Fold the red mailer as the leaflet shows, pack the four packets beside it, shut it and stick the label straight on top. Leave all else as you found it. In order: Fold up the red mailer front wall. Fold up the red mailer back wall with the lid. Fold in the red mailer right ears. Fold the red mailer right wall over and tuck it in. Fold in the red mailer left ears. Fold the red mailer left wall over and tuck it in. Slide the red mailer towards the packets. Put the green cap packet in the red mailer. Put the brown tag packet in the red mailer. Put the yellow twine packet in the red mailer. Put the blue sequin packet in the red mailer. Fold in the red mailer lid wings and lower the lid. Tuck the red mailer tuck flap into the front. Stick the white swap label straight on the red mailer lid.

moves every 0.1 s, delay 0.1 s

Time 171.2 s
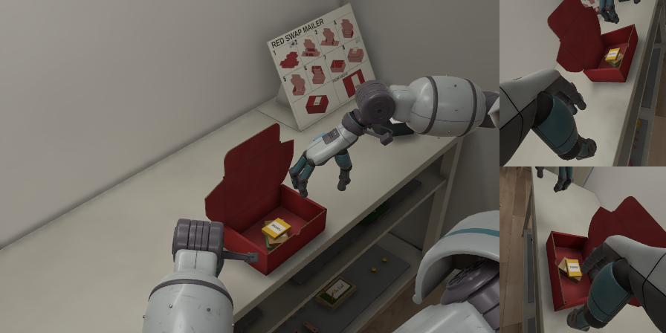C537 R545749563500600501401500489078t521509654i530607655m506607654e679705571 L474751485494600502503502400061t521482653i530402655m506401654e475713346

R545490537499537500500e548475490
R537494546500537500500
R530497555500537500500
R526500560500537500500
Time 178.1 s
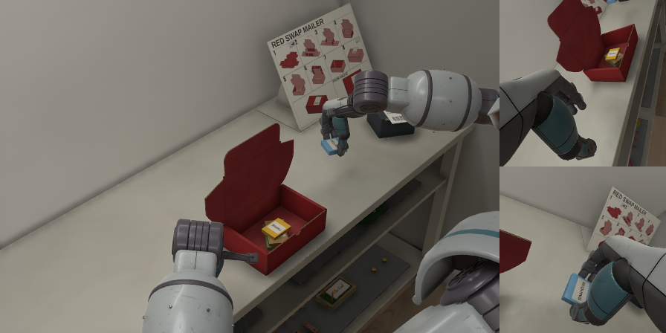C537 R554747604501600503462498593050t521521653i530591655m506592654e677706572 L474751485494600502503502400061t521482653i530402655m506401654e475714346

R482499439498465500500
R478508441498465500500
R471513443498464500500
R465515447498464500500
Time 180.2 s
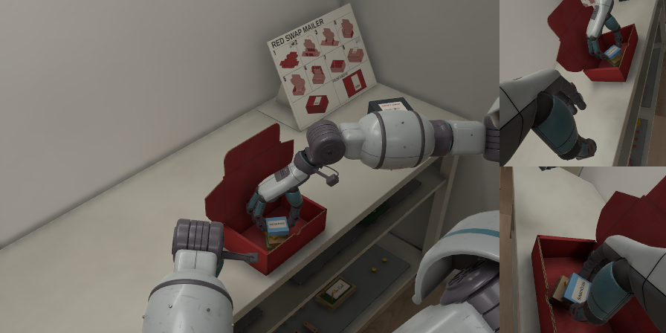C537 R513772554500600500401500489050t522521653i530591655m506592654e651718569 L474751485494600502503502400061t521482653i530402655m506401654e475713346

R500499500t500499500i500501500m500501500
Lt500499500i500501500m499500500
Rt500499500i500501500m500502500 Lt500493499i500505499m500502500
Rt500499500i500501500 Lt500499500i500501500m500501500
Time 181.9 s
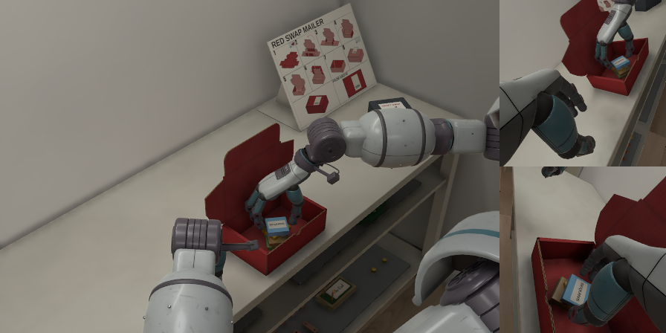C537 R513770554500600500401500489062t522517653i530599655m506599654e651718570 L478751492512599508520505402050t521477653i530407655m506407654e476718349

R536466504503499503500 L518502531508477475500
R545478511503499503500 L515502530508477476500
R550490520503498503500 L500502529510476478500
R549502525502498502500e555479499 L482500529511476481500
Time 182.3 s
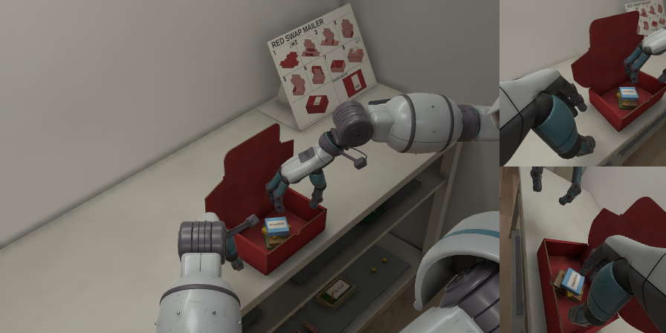C537 R531757557495600505401496487062t522517653i530599655m506599654e671709571 L485751508541586529555502417050t521477653i530407655m506407654e483733358

R536517523502499502500e541487496 L461499528513474484500
R520533519e523498495 L447497529513475486500
R500546516 L442499533513481489500
R489549516500502499500 L444502540511489491500
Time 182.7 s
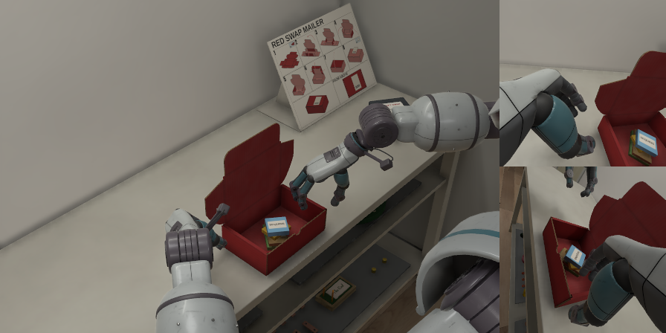C537 R540768566493599507401494486062t522517653i530599655m506599654e682708570 L467749521545569556579499438050t521477653i530407655m506407654e489743366

R487536511498510497500 L450504546510495493500
R491519507496518494500 L460503549509500495500
R493508504494523492500 L489504551507508497500
R494508503495522493500 L513504549504512499500
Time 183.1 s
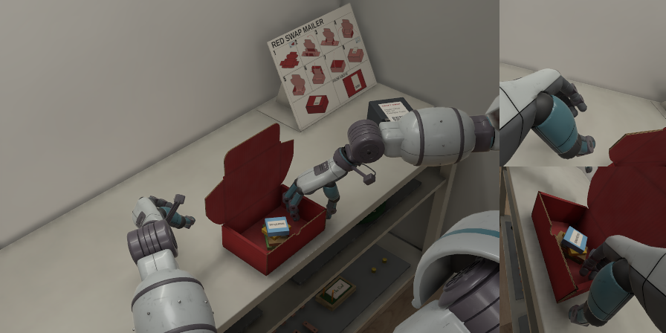C537 R537779569500600503400500502062t522517653i530599655m506599654e677713568 L452751538550559564580498440050t521477653i530407655m506407654e489745380

R497511502497514496500 L517504532502509501500e497497530
R500513501 L508502513
R501509500 L500499500500501501500
R502509500501500498500
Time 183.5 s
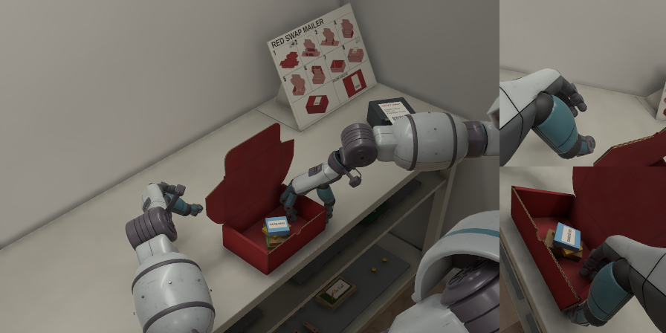C537 R535781569503600499402504519061t522517653i530598654m506599654e673717567 L458752548557557560573500431050t521477653i530407655m506407654e488744393

R501509500i500501500
hold
Ri500502500
hold
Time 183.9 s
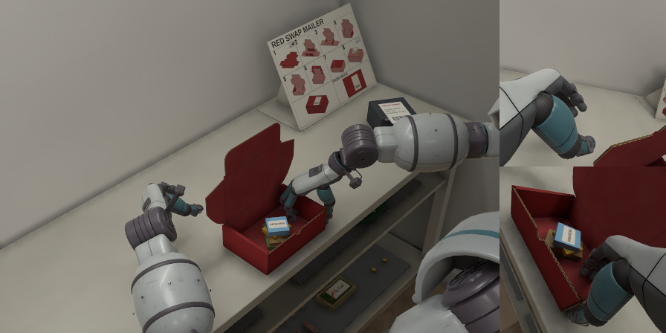C537 R535781569503600499402503519061t522517653i530598654m506599654e673718567 L458752548557557559572500431050t521477653i530407655m506407654e487744393

hold
hold
Ri499503501
hold
Rm500500501
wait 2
Ri500504501 L505502500
L514503499
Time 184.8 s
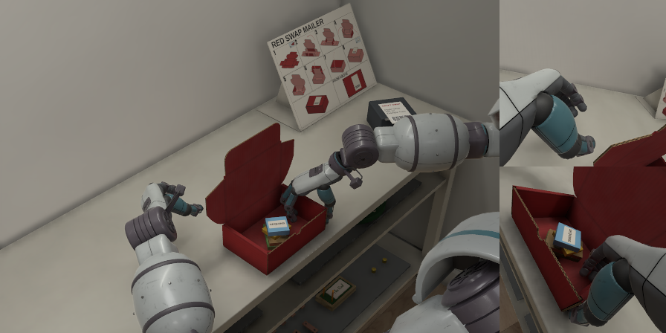C537 R535781569503600499402503519061t522517653i530598654m506599655e673718567 L458751548557557559572500431050t521477653i530407655m506407654e487744393

L520504496500499500500
L520503493
L519502490
Ri500505501 L520504489t501501501
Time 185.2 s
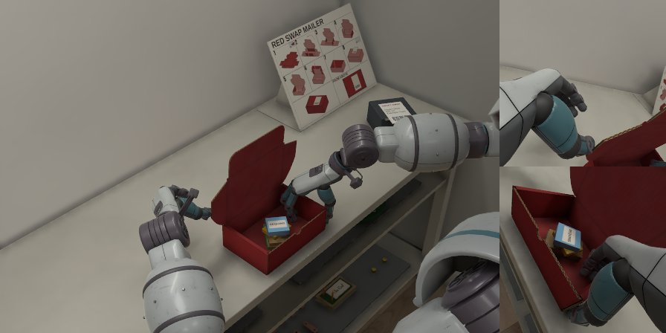C537 R535781569503600499402503519061t522517653i530598655m506599655e673718567 L465752545556557560573500432049t520477653i530407655m506407654e489747390

L521504491
Ri500506500 L522503494
L522499499
L521495505t502504500
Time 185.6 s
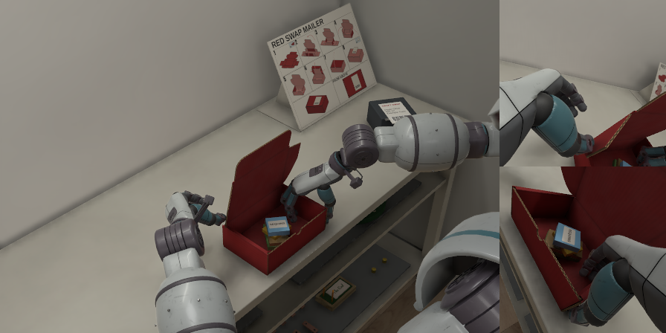C537 R535781569503600499402503519061t522517653i530598655m506599655e673718567 L473753541556557560573500432047t520474653i530407655m506407654e492749384

Ri500506500m500499500 L519493512t503506500
L518494517
Ri500506501 L514496521t504505501
Ri500507501 L510496523t504504501
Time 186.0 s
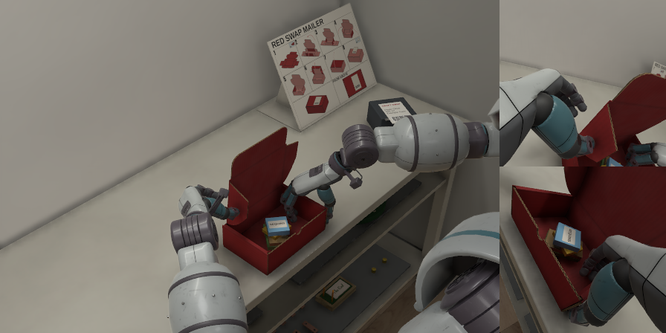C537 R535781569503600499402503519061t522517653i530598654m506599654e673718567 L481751545556557560573500432050t520478653i530407655m506407654e494751386

L506497525
L503499525t503500500
L502500520
L500501511t502498500
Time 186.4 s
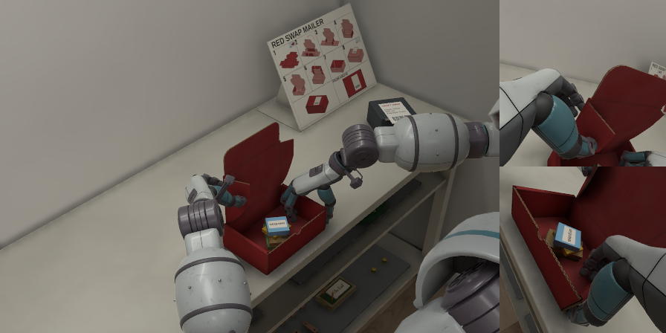C537 R535781569503600499402503519062t522517653i530599655m506600655e673718567 L483749554556557560573500431054t522481654i530407655m506407654e495752395

L498503493t501497500
L495504472
R504503498501490500500 L484504459499500501500t500496500e491493459
R509495495504475504500e514481506 L470502458498502502500t499497500
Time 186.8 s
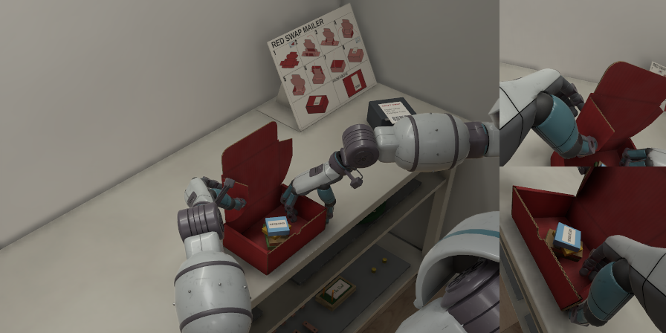C537 R536781569502600500401502515063t522517653i529601655m506599655e674717567 L481750546556558560573500432051t524479654i530407655m506407654e494751388

R513478492505469506500i500505500e519469510 L474500458493506507500t498498500
R514456490505476506500i500498500e520465510 L498501453487512515500
R518447489500490504500i500495500m500501500e523469506 L521503452484517522500t499500500
R524452491492504503500 L530503459486521525500
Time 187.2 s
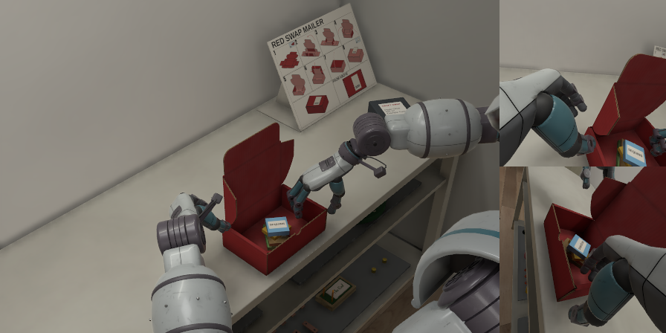C537 R540770566494600506401495484064t522517653i530604655m506599655e680708570 L476752530552571546565502424049t522477654i530407655m506407654e487744377

R527464498483515502500i500496500 L531504470490523527500
R527475507477523502500 L531506480494526529500
R525483519474527502500 L532506486497529530500
R521487530473529502500 L533505487499530531500
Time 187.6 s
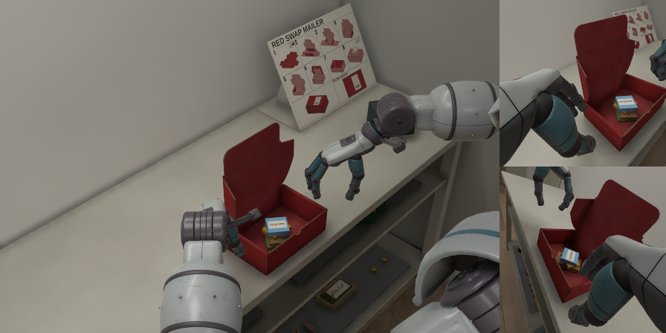C537 R550756565489598484401491509062t522517653i530599655m506599655e693699569 L488754517531592524535512407050t522477654i530407655m506407654e481734369

R516489539473529502500 L535506492498528528500
R511491543474529503500 L537507502497524523500
R502494546477527505500e508494498 L532513518494519517500
R488496549482526509500 L523523533492515513500
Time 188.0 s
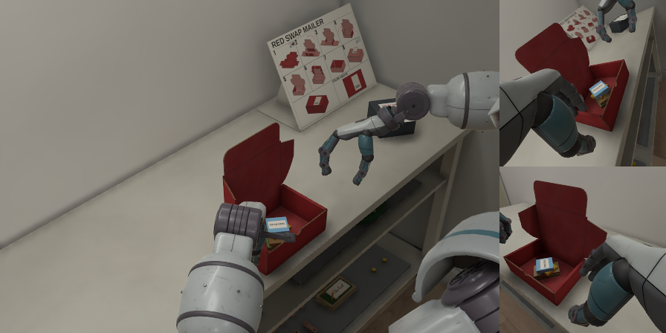C537 R556751580473586457413498550062t522517653i530599655m506599655e703694566 L501757515502599515493515401050t522477654i530407655m506407654e478730370

R476497551486525511500 L508538538492510508500
R469497551488523511500 L495552530495505504500
R464498548490517510500 L489550518497497500500
R458500544492509510500 L491533509496486496500
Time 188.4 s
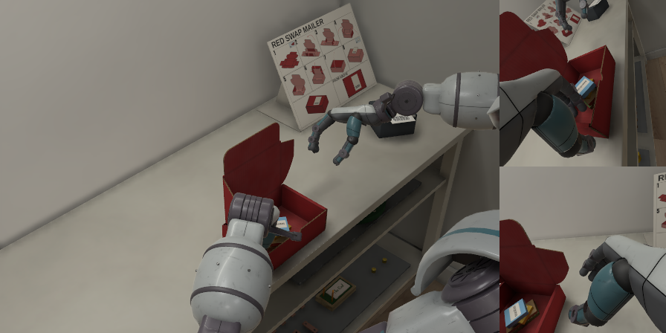C537 R545749601447571453434501575062t522517653i530599655m506599655e700697567 L503773528493600506480504402050t522477654i530407655m506407654e479735388

R454502540494503509500e449532506 L494515506494479494500
R453505536494500508500e443532505 L496509505493476494500
R453506517496495506500e444528503 L496510504494480496500
R453509487499489503500 L498514502497489498500
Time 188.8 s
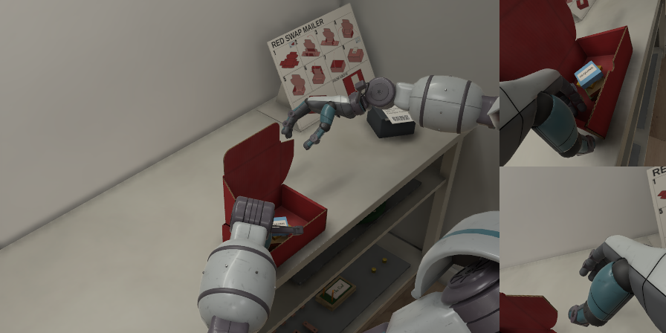C537 R527749616438559448437501577062t522517653i530599655m506599655e681710569 L501780530500600496508496400050t522477654i530407655m506407654e484740394

R462505473501488501500 L499511500
R480502481
R495502495 L500508498499500500500
Li499499501
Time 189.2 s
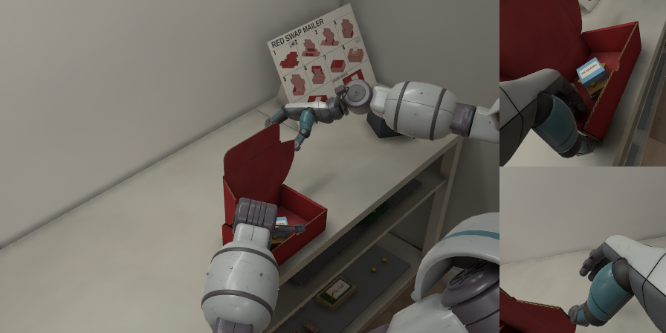C537 R516750609444558441428501569062t522517653i530599655m506600655e665717569 L500782530501600496513496401050t521477654i530407654m506407654e486743395

hold
L499508498i499498501m500499501
Li500497501
R499502501 Lt500499499
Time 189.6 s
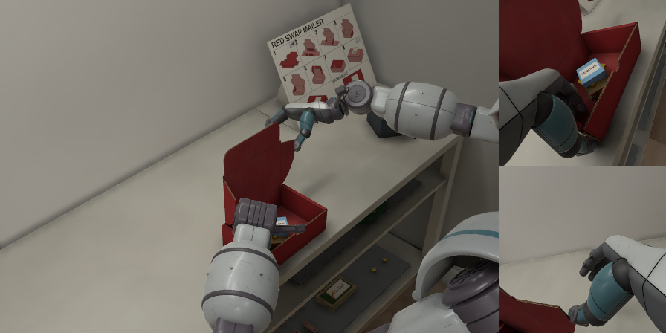C537 R516751609444558441428500569062t522517653i530599655m506600655e665717569 L501782530501600497513497401050t521478654i530408654m506407654e486743395

R498502501
R498502501 Li500497501
hold
Lt501500500
Li500496500
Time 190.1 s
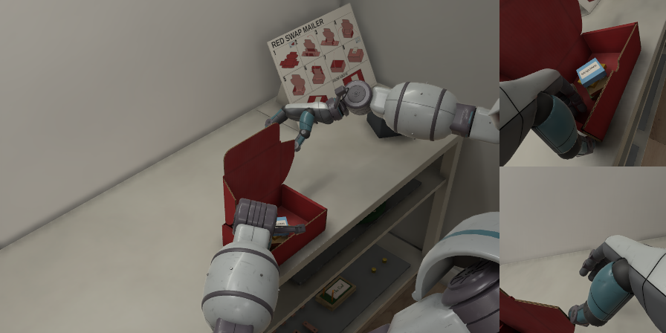C537 R516751609444558441428500569062t522517653i530599655m506600655e665717569 L501782530501600497513497401050t521477653i530408655m506407655e486743394

R500501499t500501500i500498500m500498500 Lm499500499
R502502492t500505500i500495500m500495500
R506504483500501500500i500494500m500495500 Lt501500501
R510504480500502500500m500496500
R513503480t500502500i500496499 Li499496501
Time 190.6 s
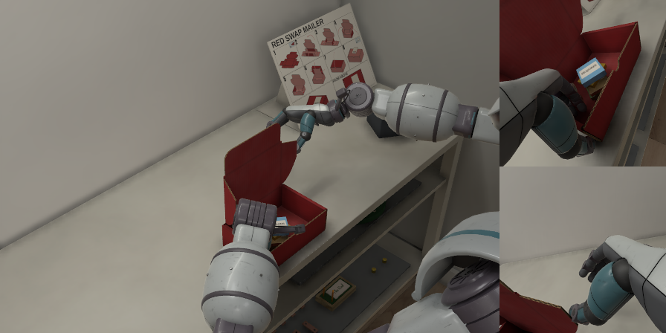C537 R517752606443558441428500569054t522520653i530595655m506596655e668717569 L501782530501600497513497401050t521477653i530407654m505407654e486743394

R514502481t500507499i500494499m500497499e523493498
R514504481t499501500i500500499m500499500e522493498 Lm501500501
R510502480i500502500
R505501477t499496500
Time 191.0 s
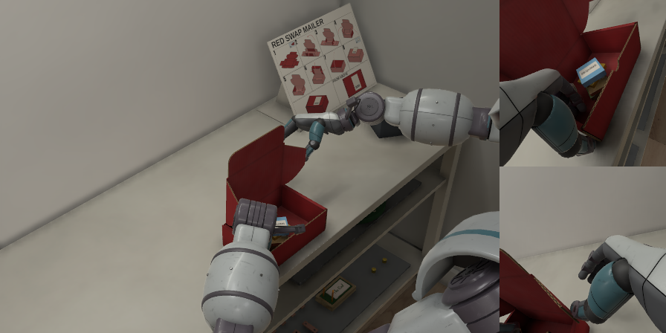C537 R522752598442558442429500571044t522527653i530590654m506593654e678715568 L501782530501600497513497401050t522478654i530407654m505407654e486743394

R497495478t500496500 Li500495501
R491491481t501495500
R487487484t502495501 Lt500499499
R485486486t502496501
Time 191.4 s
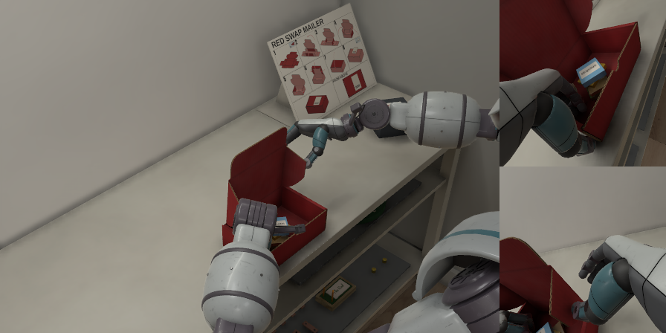C537 R522751589443558442429500570048t520524653i530593655m506593655e681713568 L501782530501600497513497401050t522478654i530407654m506407654e486743394

R483486488
R482488489t503499500 Li499495502
R487494493
Rt503501500
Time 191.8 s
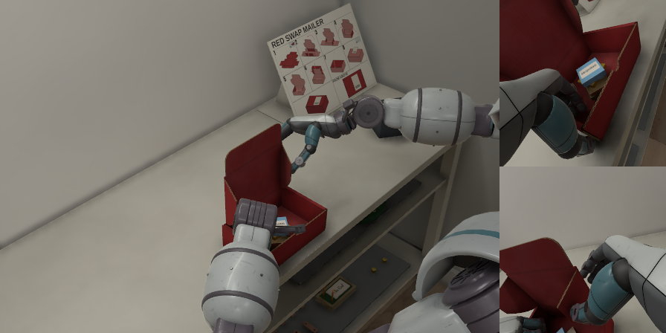C537 R516745583443558442429500570052t520520653i530593655m506593655e677712569 L501782530501600497513497401050t521477653i530407655m506407655e486743394

Rt503502500 Li500494501
hold
Rt502503500 Li500494500
R498501501t500501500i500497500m500496500e500496502 Lt500500501
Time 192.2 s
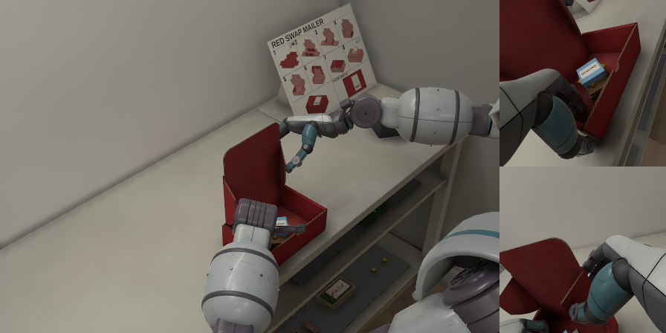C537 R515744583443558442429500570052t522520653i530593655m506593655e676712569 L501782530501600497513497401050t521477653i530408655m506407655e486743394

R497500500i500495500m500495500
R497500499m500495500
R496501498i500495500m500495500
R496501498i500495500m500495500 Li500494501
